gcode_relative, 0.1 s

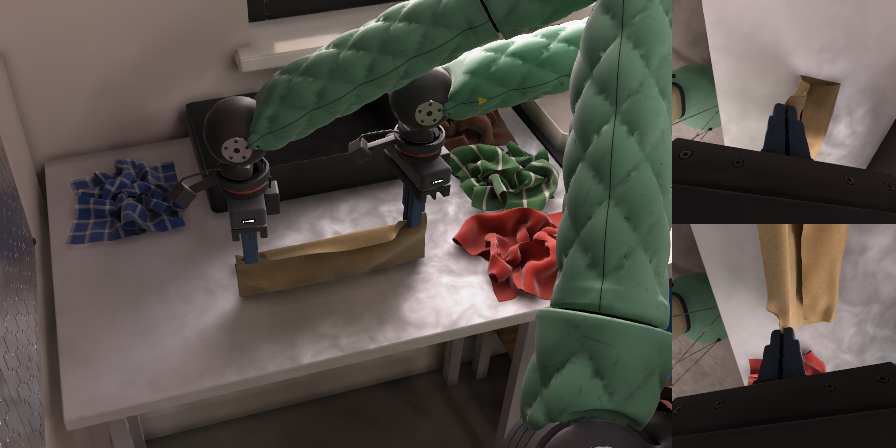R 584 322 124, 0 1 -100, 94 33 0, 2. L 537 561 115, 0 -1 -100, 100 7 -1, 2. Camera -356 519 943, 75 -7 -66, -9 -100 0

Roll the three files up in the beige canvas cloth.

T1 G91 G1 X9.4 Y1.3 Z0.3 A0.2 B0.0 C-3.1 S0.0
T2 G91 G1 X9.7 Y1.2 Z0.6 A-0.1 B0.0 C3.1 S0.0
